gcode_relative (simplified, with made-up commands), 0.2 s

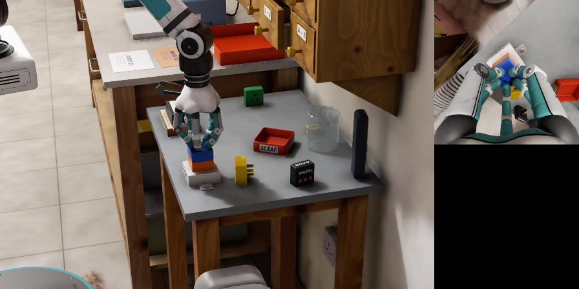R 483 -368 100, 0 0 -100, 98 -21 0, 24, tips 0 -20 146, 19 -6 146, 12 16 146, -12 16 146, -19 -6 146. Base. Camera -78 -1810 872, 35 82 -45, 92 -40 -3

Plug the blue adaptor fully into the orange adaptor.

G91 G1 X-0.9 Y0.8 Z-8.2 A0.0 B0.0 C0.0 S24.4
